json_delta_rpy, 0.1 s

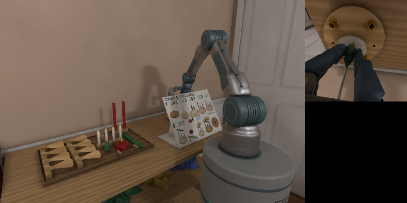R 657 -204 110, 31 -7 -95, 16 99 -2, 30. Base. Camera -388 686 507, 83 -49 -25, -51 -86 0

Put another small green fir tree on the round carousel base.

{"arm": {"grip": 0.00}}
